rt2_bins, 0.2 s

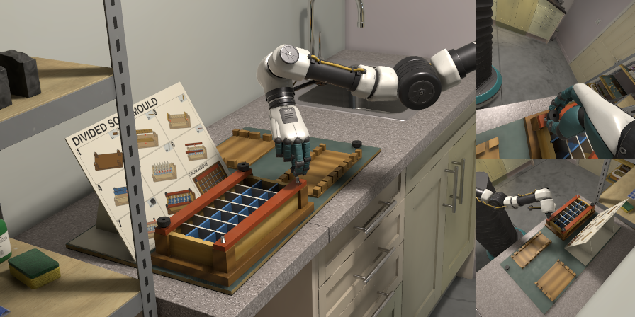R 573 -316 131, -1 0 -100, 13 99 0, 18, tips 15 28 124, 24 59 126, 6 61 125, -10 43 56, -22 42 51. Base. Camera 1198 1099 815, -30 -87 -39, -94 35 -6

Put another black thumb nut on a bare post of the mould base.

0 128 128 127 128 128 129 248 128 128 128 128 128 128 128 128 128 128 128 128 128 128 128 128 128 128
